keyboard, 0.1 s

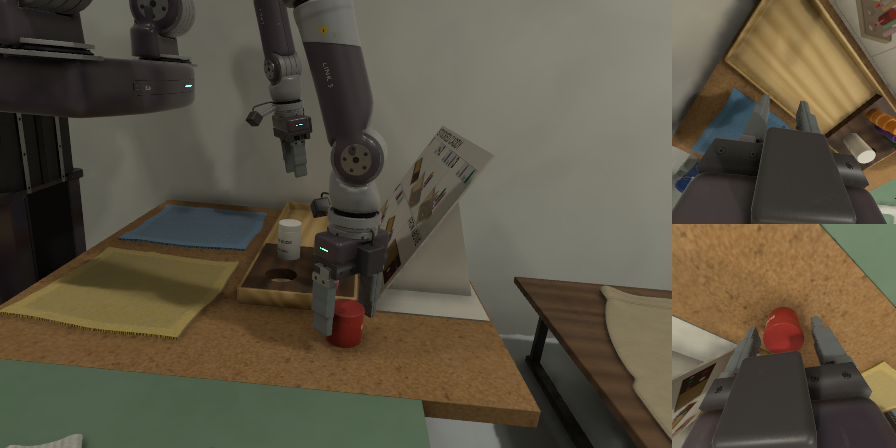R 38 314 559, 0 100 0, -74 0 -67, 74. L -76 210 1029, 17 98 9, 49 0 -87, 40. Base. Camera 1134, 2 31 95, 100 -8 0

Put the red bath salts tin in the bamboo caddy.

-
